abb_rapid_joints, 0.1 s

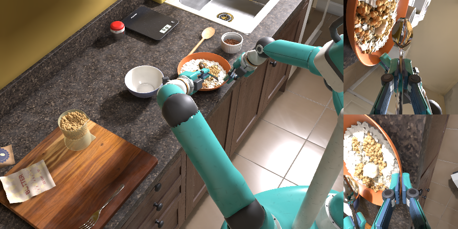R joints -21 55 65 -4 41 60, 659 66 961, 33 39 -86, -55 -66 -51, 3. L joints 14 33 99 85 44 -29, 642 167 1022, 64 -71 -31, 41 -3 91, 6. Torso joints 523. Camera -437 475 2088, 64 -11 -76, -18 -98 -2
T_ROB_R: MoveAbsJ [-21.2,54.8,64.8,-4.2,41.0,60.1], vmax, fine, tool0;
T_ROB_R: g_MoveTo 2.6;
T_ROB_L: MoveAbsJ [13.9,32.9,99.5,84.5,44.2,-29.0], vmax, fine, tool0;
T_ROB_L: g_MoveTo 6.2;
Set_torso [522.9];

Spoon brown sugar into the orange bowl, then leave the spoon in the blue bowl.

T_ROB_R: MoveAbsJ [-21.2,54.8,64.7,-4.0,41.1,60.2], vmax, fine, tool0;
T_ROB_R: g_MoveTo 0.2;
T_ROB_L: MoveAbsJ [14.6,33.4,100.5,89.7,46.7,-25.1], vmax, fine, tool0;
T_ROB_L: g_MoveTo 0.0;
